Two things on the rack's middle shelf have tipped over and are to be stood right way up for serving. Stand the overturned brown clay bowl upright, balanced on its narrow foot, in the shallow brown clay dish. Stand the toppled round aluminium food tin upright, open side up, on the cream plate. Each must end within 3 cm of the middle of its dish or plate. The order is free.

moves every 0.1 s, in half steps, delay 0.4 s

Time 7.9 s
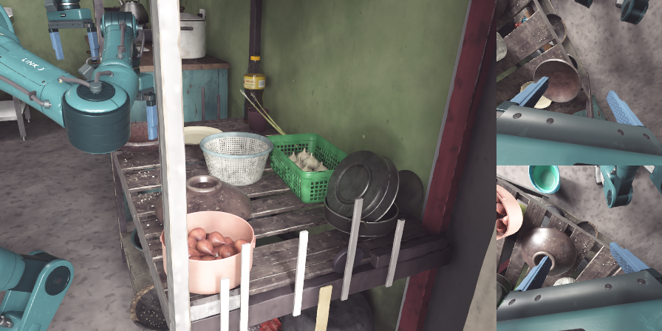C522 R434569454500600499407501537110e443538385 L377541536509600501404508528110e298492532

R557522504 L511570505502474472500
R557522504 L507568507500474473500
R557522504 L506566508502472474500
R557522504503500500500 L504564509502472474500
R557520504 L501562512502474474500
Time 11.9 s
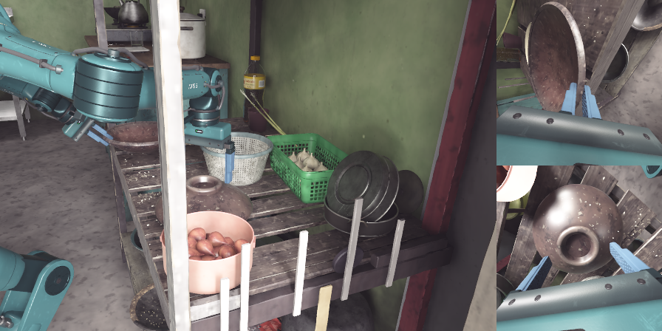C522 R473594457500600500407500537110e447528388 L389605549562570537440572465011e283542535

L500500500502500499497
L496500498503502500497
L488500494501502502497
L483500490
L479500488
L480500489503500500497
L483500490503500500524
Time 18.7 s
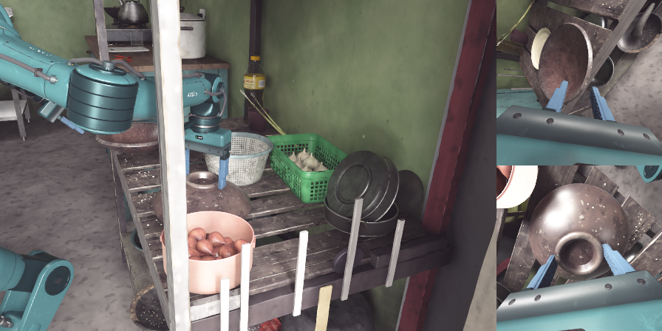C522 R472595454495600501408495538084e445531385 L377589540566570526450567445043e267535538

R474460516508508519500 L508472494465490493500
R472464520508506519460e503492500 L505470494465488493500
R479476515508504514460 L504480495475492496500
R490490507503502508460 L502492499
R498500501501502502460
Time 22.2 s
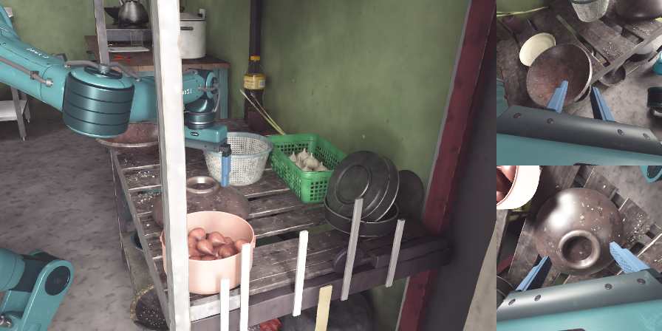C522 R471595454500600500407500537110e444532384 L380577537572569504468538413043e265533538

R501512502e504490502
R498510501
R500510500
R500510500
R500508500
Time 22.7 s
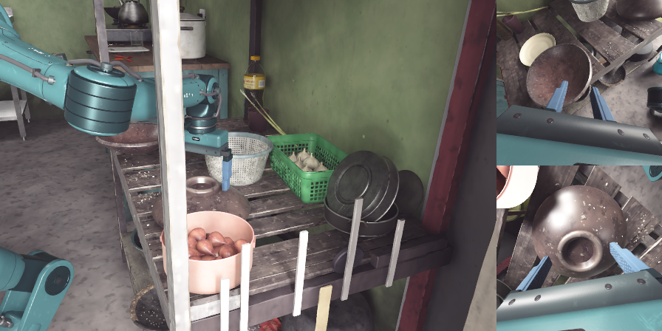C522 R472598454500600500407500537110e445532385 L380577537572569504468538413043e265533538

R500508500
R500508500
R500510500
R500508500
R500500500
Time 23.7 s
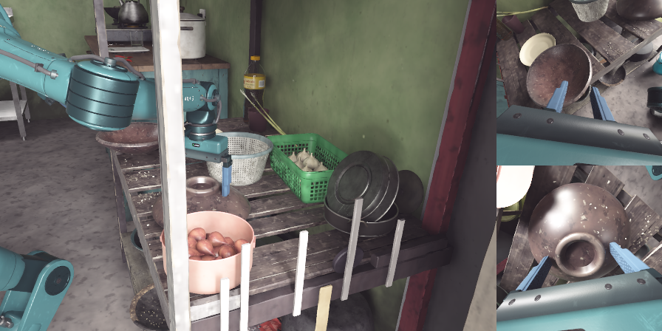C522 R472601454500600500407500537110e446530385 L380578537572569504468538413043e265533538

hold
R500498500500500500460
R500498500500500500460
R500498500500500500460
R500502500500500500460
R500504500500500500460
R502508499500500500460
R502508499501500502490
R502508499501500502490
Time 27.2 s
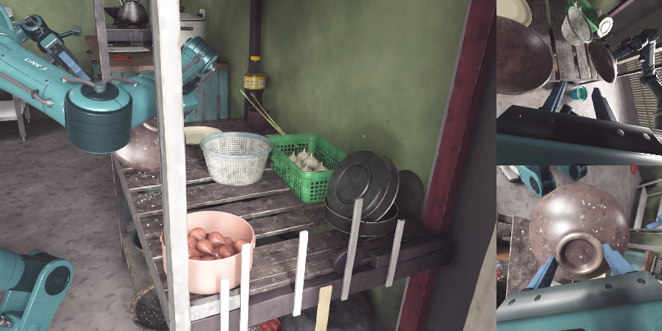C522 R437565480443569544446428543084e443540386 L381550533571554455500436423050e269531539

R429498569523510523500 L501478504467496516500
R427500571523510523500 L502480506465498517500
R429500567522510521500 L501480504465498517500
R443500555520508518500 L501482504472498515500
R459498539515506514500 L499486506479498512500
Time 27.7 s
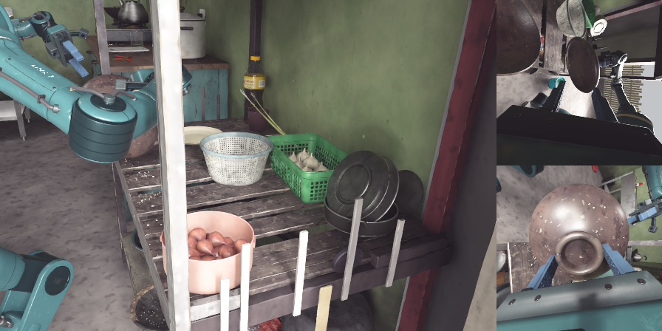C522 R420565496436548560465412533084e443544389 L381544534568546443511417446050e274530539

R476496522 L500494503489500508500
hold
hold
R500494500507500503500
hold
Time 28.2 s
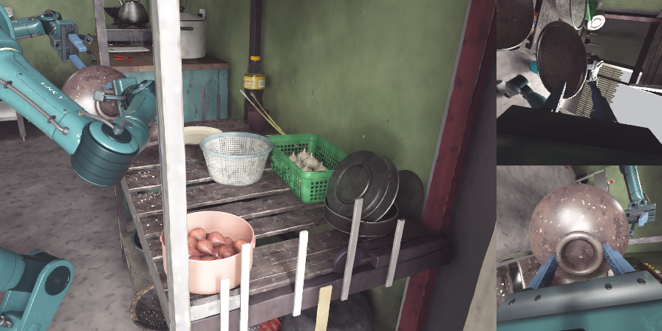C522 R403567511435528570482404521084e439557397 L381539535563538432524408471050e279528539

hold
R499494498502500503500 L514504485499500498500
L529510472
L542518458
R498494501504500502500 L545522453
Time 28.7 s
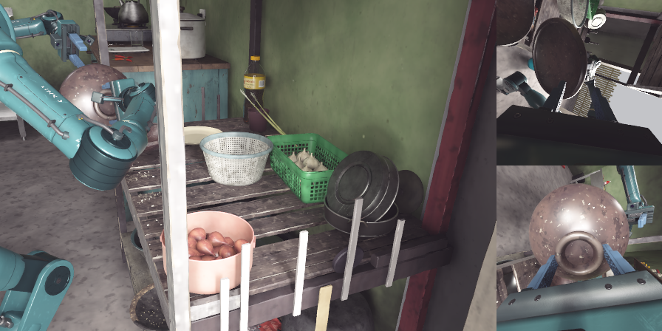C522 R402567512435526571482403519084e438559398 L381539536562538431526407472050e280528539

L546526448
L543524453
L532518463
L523514474
L512508486500498500500
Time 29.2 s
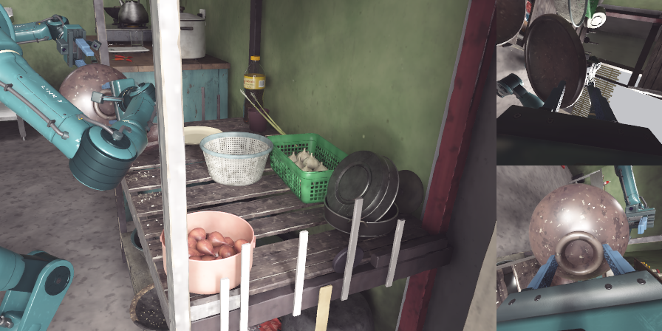C522 R402567512435526571483403519084e438559398 L390543527562537431525407473050e286531537

hold
hold
L498498501500500500460
L500498500500500500460
L500498500500500500460
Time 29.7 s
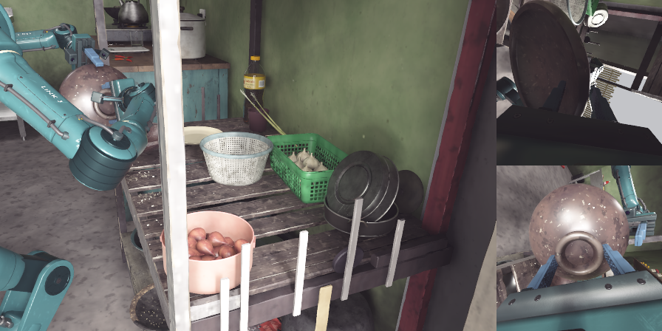C522 R402567512435526571483403519084e438559398 L397547519563537431525407473050e290533536

L499500498500500500462
hold
hold
R500492500506500505500
R498494501
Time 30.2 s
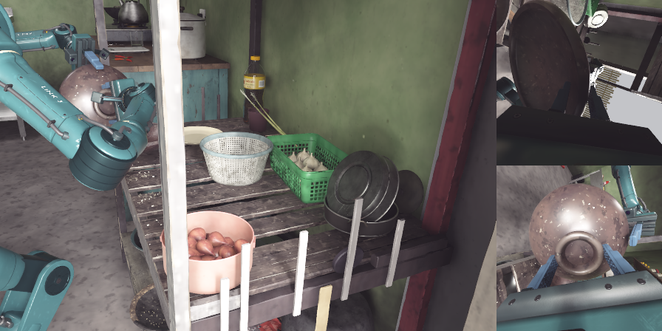C522 R402567512435526571483403519084e438559398 L397547519563537432525407473029e290533536

hold
L500496497
hold
R497498502502500503526
hold
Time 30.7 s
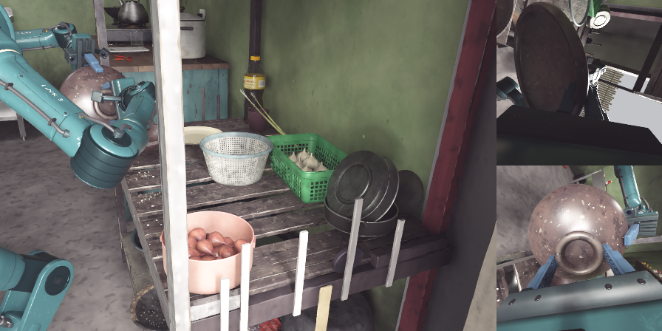C522 R402567512435527571482404520084e439558398 L397547520562540432527408471018e290532536

hold
hold
hold
L502490499497500495500
R504500495
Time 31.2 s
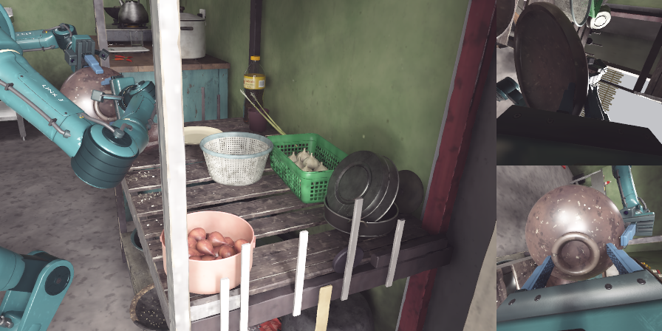C522 R402566512435526571483403519103e439558398 L397548520562539432527408471018e290533536

R524494478502500496500
R544488465503500490500
R548490478507498478500 L498496501
R543496502509496467500 L498496501499502498500
R540500516509496464500 L498494501505506504500
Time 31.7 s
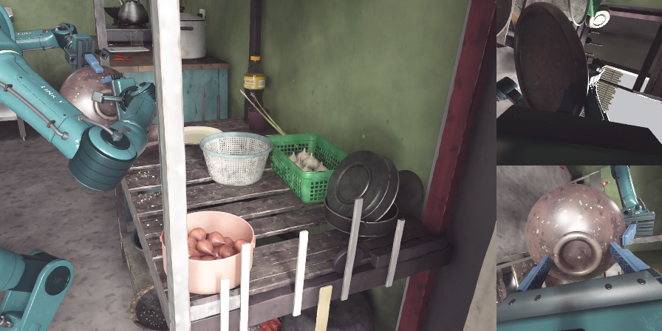C522 R403566512434525571483403519110e438559398 L397547519562538432526408472018e290533536

R539500517509496464500 L498490497510510508500
R540502516510496461500 L499488496516516513500
R543502516510496461500 L499492496520520515500
R545504515508494463500 L499490496523520516500
R546506514505494462500 L498492494526520516500
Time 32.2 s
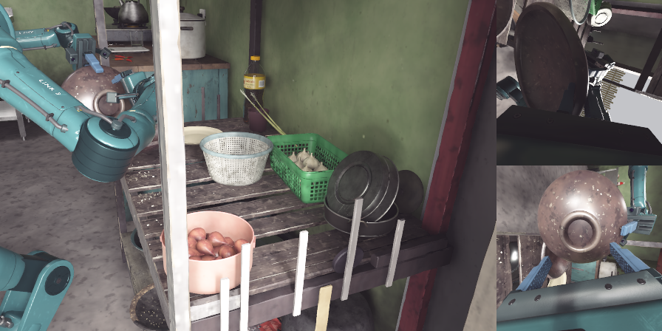C522 R415565510440535572460409511110e441554396 L397547519559542431527409468018e291532536

R548506513505494462500 L498488497525520514500
R549506510505494462500 L499490496526522513500
R549506510504494463500 L499494498526522513500
R551506510502494462500 L500496497528522512500
R553506509501492463500 L499498498528520512500
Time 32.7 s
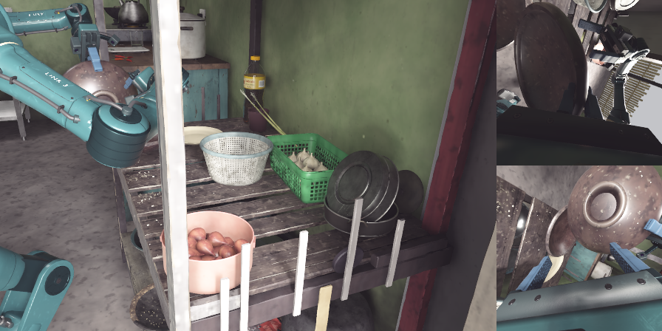C522 R427566514451549572431428502110e445550400 L397546518538564434533424445018e302520534

R553506506501492463500 L498500497530520511500
R555506505501492463500 L497502500529520509500
R555506505498492462500 L497502500530522508500
R557506504496490463500 L497504502532522507500
R558504503496490463500 L497506502532522507500
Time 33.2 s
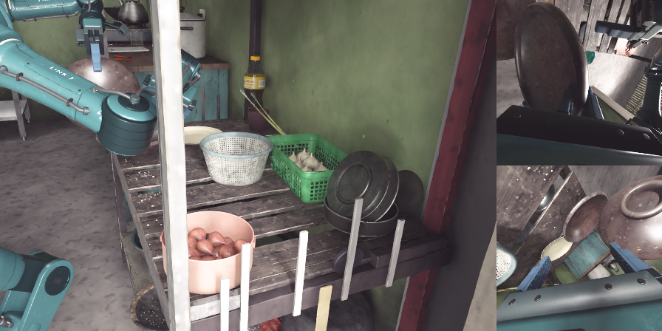C522 R441568517464562570411455495110e447546405 L397546517517583447528445422018e313509528

R560504502495490462500 L496508505532520504500
R560504499494492463500 L496510505532520504500
R561504496492492464500 L496512508534522503500
R563502495492490464500 L497514510536522502500
R563502495490490465500 L496518512536520499500
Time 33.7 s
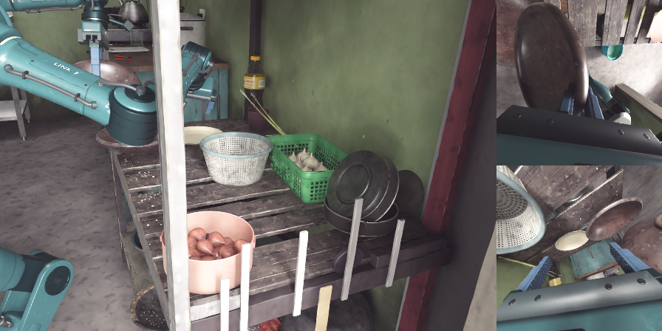C522 R456569518481572566402487486110e449543409 L396549517502595470513470406018e320503523

R563500492489490464500 L494520516536520499500
R564498490488490465500 L494522516533520499500
R565498488486490466500 L495524518534522496500
R564498487486490466500 L498528521533522494500e491488504
R563496485484490467500 L497532524533520494500e492490503
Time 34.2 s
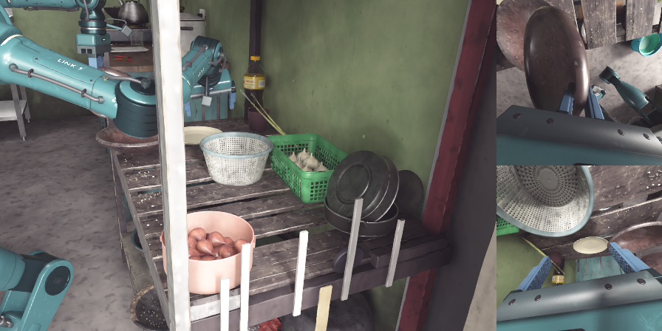C522 R473570518500580560404518477110e451541414 L395554519499600499494499400019e320499521

R565494481483492468500 L500536527534520493500e492492503
R564494480481492469500 L501540529535520490500e493498505
R564492477480490468500 L500544532534520489500e493498505
R564490477480490468500 L503550535534522489500
R565488474478492469500 L504554541534522486500
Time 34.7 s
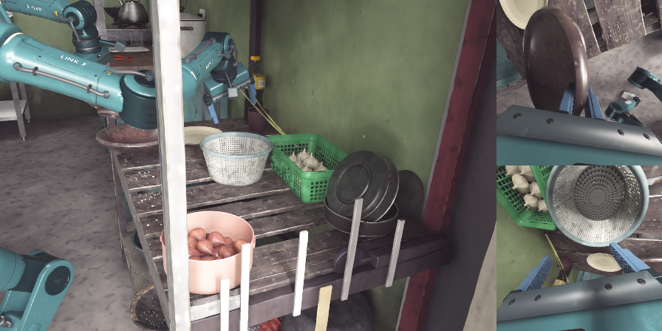C522 R490570514520584549417542463110e452539418 L394564525505596526475527407019e318497522

R563486471476494473500 L506560540533520484500
R561484469474494474500 L505566543533520484500e496546512
R559484469474492474500 L508566543532520483500e492560516
R548486471477494477500 L509556538527516483500
R534488476483496483500 L508536529522512487500
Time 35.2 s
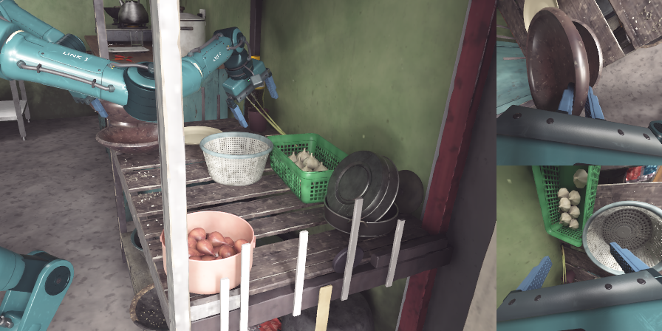C522 R507567508541584536435554447110e453536421 L395579534522585548462553424020e317499524

R518492485491498491500 L505514514
R508496494 L500502507509502496500
hold
hold
L501496502503498498500
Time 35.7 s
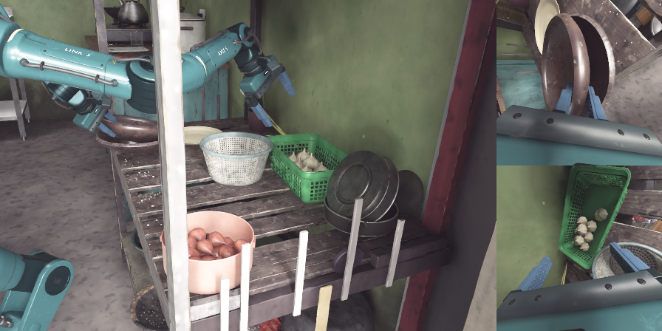C522 R520564501555580522448554433110e453534425 L397594543539571559458571443025e315512527

L501498502
L500502500
L497504500
L498506497
L498508497
L498506497
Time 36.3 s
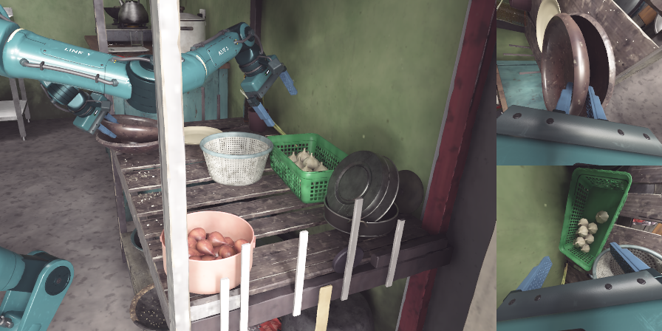C522 R520563501555580522448554433110e453534425 L397595543540570560459572444025e316513527

L499506498
L499506498e495520503
Re500498500 L499506498e491524509
L498506497e492524506
Re500494500 L499504498e495512503
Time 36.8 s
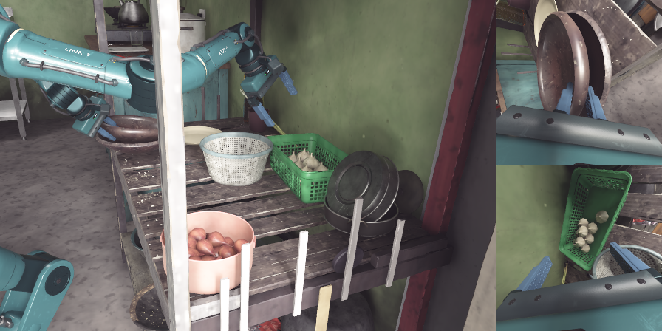C522 R520564501555580522448554433110e453534425 L396597542539569560459572444023e316514527

L498506497
L499504498
L498506497
L500504497
L499504498
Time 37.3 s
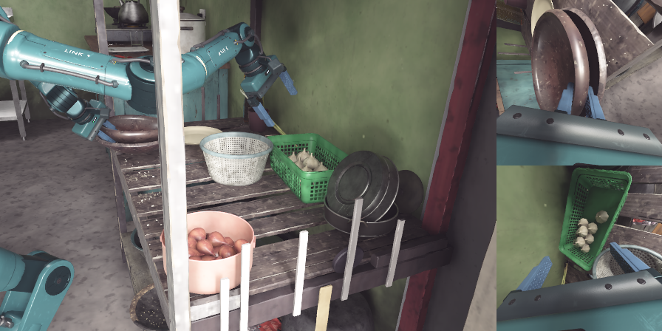C522 R520564501555580522448554433110e454534425 L396600542539570560459572444021e314519528

L500498500502500499500
hold
R500500500 L500496500
L500496500505500497500
hold
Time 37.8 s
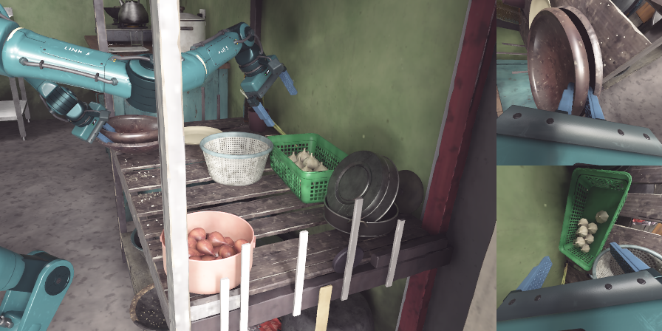C522 R520563501555580522448554433110e453533424 L395601541539570560459572443020e314520528

hold
L500496500505500497510
L500498500503500498507
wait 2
L498504497502500499505
L498502497
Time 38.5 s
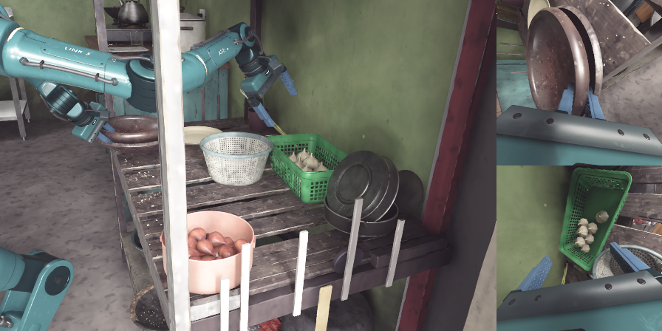C522 R520563501555580522448554433110e453533425 L396600542539570560459572443028e314520528

L499502498
hold
L498504497
hold
hold
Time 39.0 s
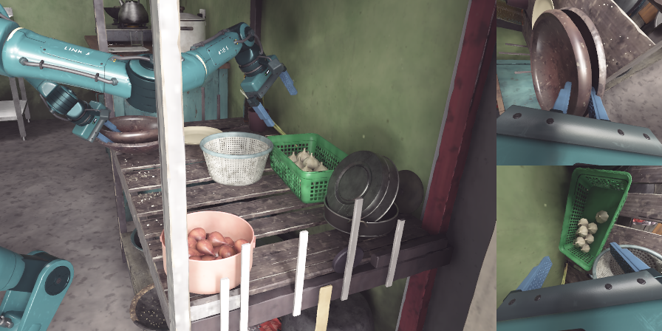C522 R520564501555580522448554433110e453533425 L396600542540569561460573444030e314520528

R511498485490500497500 L493494490
R521494468481500494500 L488482479
R531490454473498490500 L478462462
R540486445469498487500 L468444451497502500500
R544484440465500488500 L465424446492506496500
R542478441464500486500 L469410453485510493500
R541476444464498486500 L473404455480514489500e436428523
R543472443464498486500 L476400458478516489503
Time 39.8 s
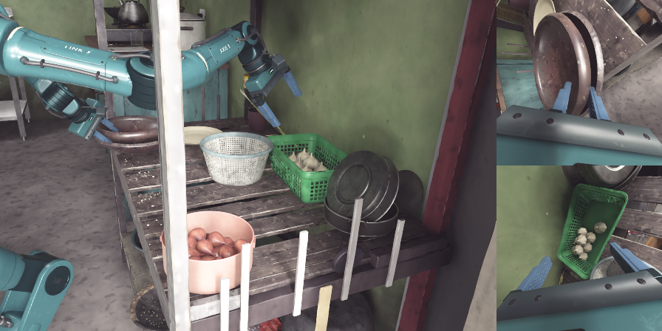C522 R524562496558580513451548427110e454532425 L394596538540569561460573444031e313517529

R543468446465500485500 L477400457476516487500
R541464447465500485500 L477402460476516487500
R539462451465498488500 L481420467480514489500
R539460451464498486500 L486440476485510493500
R539458455465500485500 L494470487
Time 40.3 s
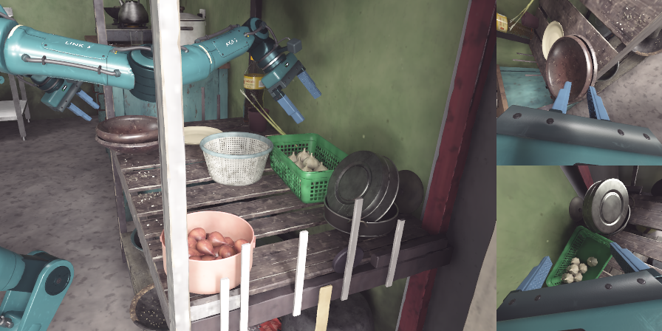C522 R536557480568573489457527414110e454529427 L386574526550572547459568439034e299500534

R538456456466500487500
R530462467471498491500
R521470478480498492500 L500500500
R512484489489500495500
hold
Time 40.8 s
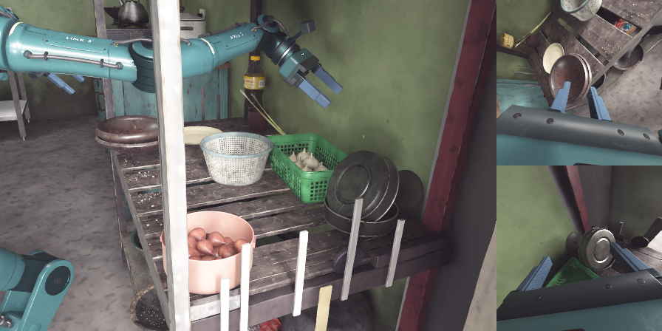C522 R547546467576556468459503409110e455526430 L382555518560574530458562434034e285492536

L500500500499500498500
hold
hold
hold
R499506498 L500506500
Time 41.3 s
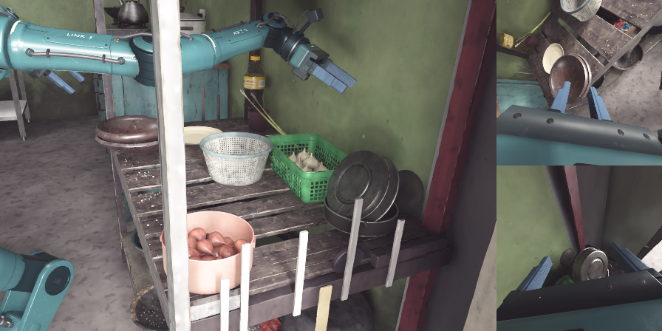C522 R552539462579546460459491409110e454524432 L382555518560574530458562434034e285492536

R500518500e499514496 L500518500e502510499
R500532500e500530497 L500532500e500524497
R500542500e500544500 L500544500e499540498
R500550500e499550498 L500552500e501550502
R500554500e499548498 L500552500e502552503
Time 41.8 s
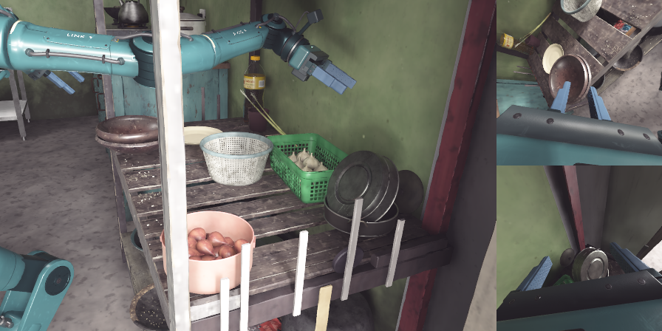C522 R551540462579546460459491409110e454524432 L382556518561574530458562433034e285492536

R501548502e499542498 L500548500e501546502
R500546500e500544500 L500546500e500544500
R500544500e500546500 L500544500e500544500
R500544500e500544500 L500542500e500544500
R500542500e500542500 L500542500e500542500
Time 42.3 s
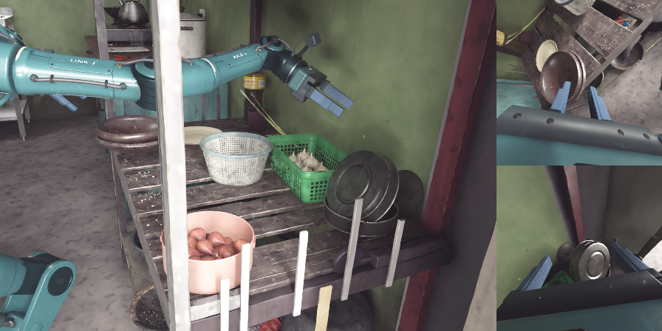C522 R551553462579546460459491409110e454535431 L382568518561574530458562433034e285503536

R500542500e499542498 L500542500e500542500
R500540500e500542500 L500540500e500540500
R500540500e500540500 L500540500e500540500
R500540500e500540500 L500540500e500540500
R500540500e500540500 L500540500e500540500
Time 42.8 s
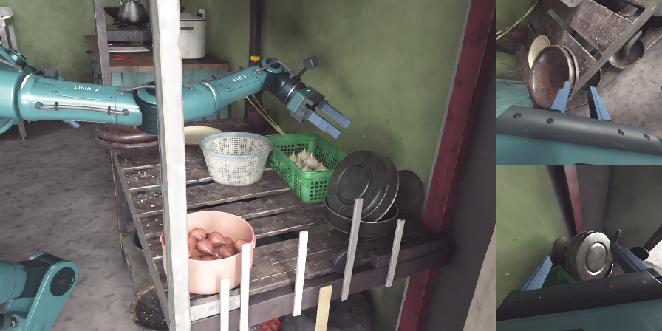C522 R551565462579546460459491409110e454546431 L382580518561574530458562433034e285515536

R500538500e500540500 L500540500e500540500
R500534500e500538500 L500534500e499536498
R500522500e500532500 L500522500e496528498
R500510500 L500508500
hold
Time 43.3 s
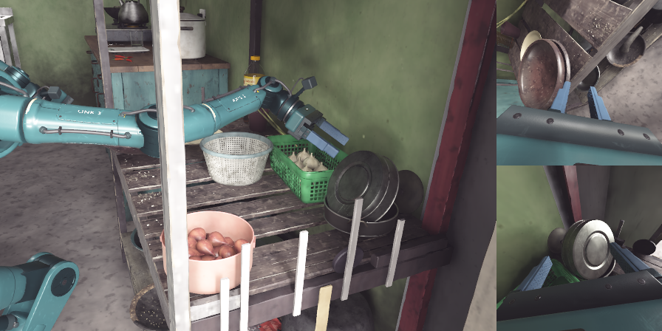C522 R551576462579546460459491409110e454559431 L382592518561574530458562433034e285528536

hold
hold
hold
R513512494502500499500
R528524488503502500500
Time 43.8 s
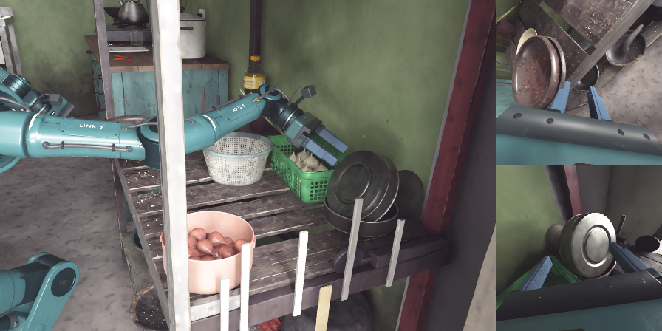C522 R551579462579546460459491409110e455563432 L382595518561574530458562433034e285531536

R541534481504502502500 L500502500
R542534480506502501500
R535528483
R522520489
R511510495
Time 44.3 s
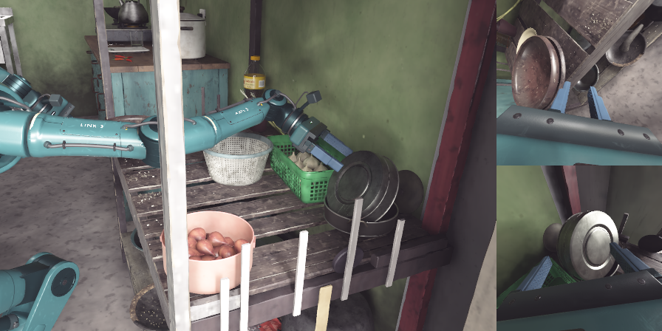C522 R555582460579547460459492409110e454563434 L382595518561574530458562433034e285531536

hold
hold
R499494496500500500487
R496488491500500500473
R495480486499500498500
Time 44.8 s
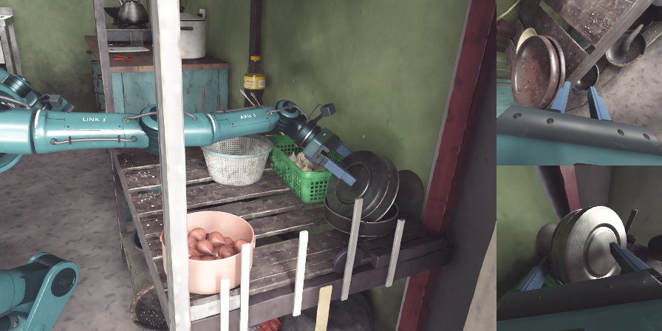C522 R562588457578548461458494409110e452561445 L382595518561574530458562433034e285531536

R495476482498500494476
R497470478498500490500
R499466474495500486490
R504466471492500481492
R508468463492500479490
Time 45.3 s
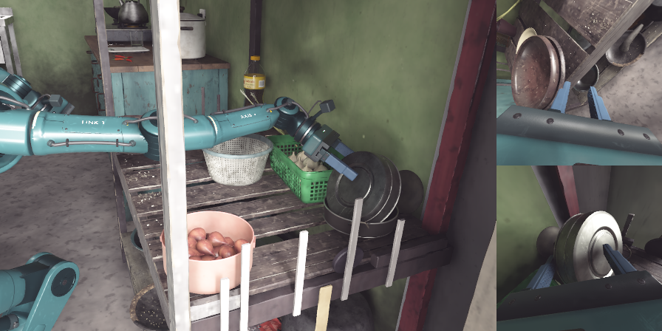C522 R561585455579547461458494409082e453562439 L382595518561574530458562433034e285531536

R512474462493498480500
R512482465496498483497
R508490477498500490500
R505496487498500494500
R502498496
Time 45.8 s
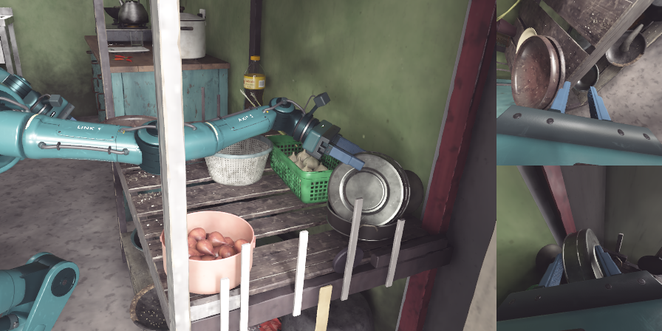C522 R562576447585532459458496409058e455563426 L382595518561574530458562433034e285531536

hold
hold
R500500500500500500460
R500500500500500500460
R500500500500500500490
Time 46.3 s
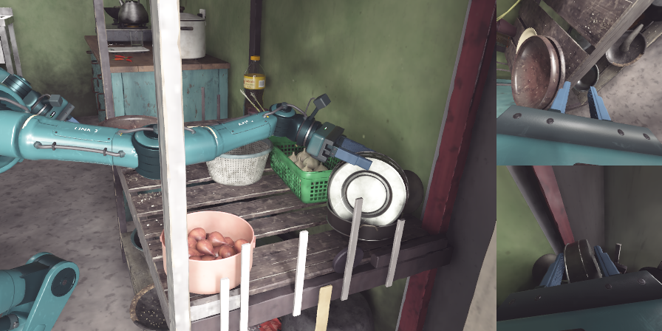C522 R563574443588525459458497409055e455564420 L382595518561574530458562433034e285531536

R500500500500500500460
R500500500500500500490
R500500500500500500490
R500500500500500500490
hold
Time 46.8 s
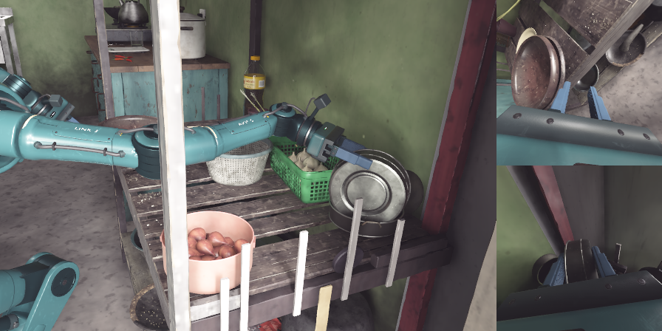C522 R563574443588526459458497409047e455564420 L382595518561574530458562433034e285531536

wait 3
R500492500 L503494500500502500500
R500480500 L507488503497504500500
R500452500 L511482502496504498500
R499428498 L514480502493504497500
R494410492 L514478502493504497500
R490402485 L512476504495506496500
R480400485502494499500 L512476504495506496500
R471412501506488501500 L512478504492504496500
